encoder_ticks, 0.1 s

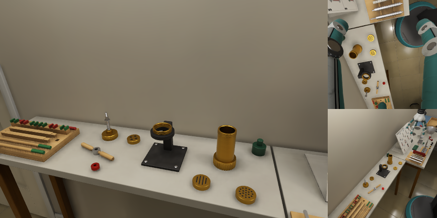R joints 48 9 116 0 55 -138, 358 -334 468, 0 0 -100, 0 100 0, 158, tips 0 -90 147, 85 -28 147, 53 73 147, -53 73 147, -85 -28 147. Torso joints 910. Base. Camera 89 -111 433, 90 -8 -42, -11 -99 -5
2592,2153,3366,2048,2674,480,158,0,-90,147,85,-28,147,53,73,147,-53,73,147,-85,-28,147,910,0,0,2048

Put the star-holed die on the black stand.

2590,2155,3364,2047,2674,483,158,0,-90,147,85,-28,147,53,73,147,-53,73,147,-85,-28,147,910,27,8,2049
